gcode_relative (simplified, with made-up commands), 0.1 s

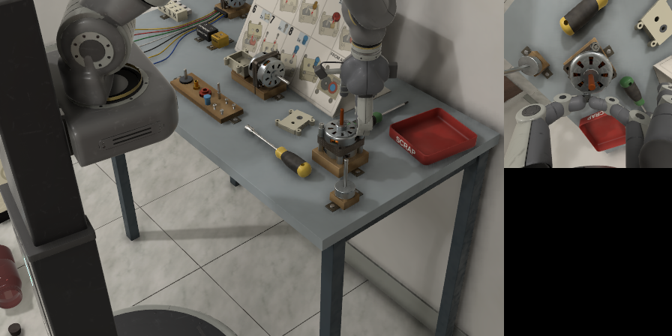R 575 -58 100, 0 0 -100, 50 87 0, 3, tips 0 -15 158, 30 120 161, 0 11 160, -30 116 164. Camera -217 -1133 1046, 34 70 -62, 88 -47 -4

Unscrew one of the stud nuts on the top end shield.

G91 G1 X0.0 Y0.0 Z0.0 A0.0 B0.0 C11.9 S0.0
M100 (index) 0.0 -1.4 1.2
M100 (middle) 0.0 -1.0 0.0
